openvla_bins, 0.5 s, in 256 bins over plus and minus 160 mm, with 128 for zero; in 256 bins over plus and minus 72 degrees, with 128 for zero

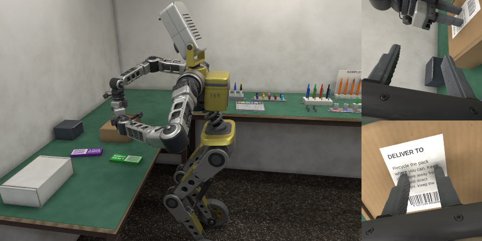R -341 -6 1563, 2 92 38, 17 -38 91, 36. L -310 -29 1337, -38 -27 88, 9 94 32, 60. Base. Camera 1432, -3 -92 -38

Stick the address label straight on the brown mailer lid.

156 118 119 128 128 128 83 125 129 123 128 129 128 138 128 128 128
